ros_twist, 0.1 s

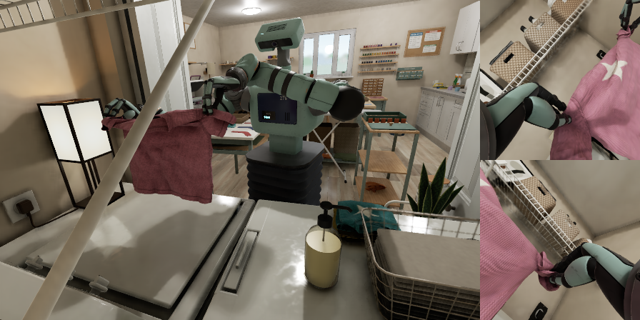R 688 -222 365, 91 21 -36, 35 9 93, 0, tips 13 31 106, 18 41 105, 6 42 106. L 572 54 384, 57 5 -82, -82 8 -57, 0, tips 13 -30 105, 19 -44 106, 2 -40 106. Base. Camera 1015 464 470, -76 -55 -35, -57 82 -6

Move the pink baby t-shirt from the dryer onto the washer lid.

right_twist: {linear: {x: 0.079, y: 0.024, z: -0.043}, angular: {x: 0.02, y: 0.04, z: 0.04}}
right_gripper: {position: 0.000}
right_thumb: {thumb_x: 0.000, thumb_y: 0.000, thumb_z: 0.000}
right_index: {index_x: 0.000, index_y: 0.000, index_z: 0.000}
right_middle: {middle_x: 0.000, middle_y: 0.000, middle_z: 0.000}
left_twist: {linear: {x: 0.080, y: 0.034, z: -0.024}, angular: {x: 0.08, y: -0.11, z: 0.12}}
left_gripper: {position: 0.000}
left_thumb: {thumb_x: 0.000, thumb_y: 0.000, thumb_z: 0.000}
left_index: {index_x: 0.000, index_y: 0.000, index_z: 0.000}
left_middle: {middle_x: 0.000, middle_y: 0.000, middle_z: 0.000}
cmd_vel: {linear: {x: 0.000, y: 0.000}, angular: {z: 0.00}}
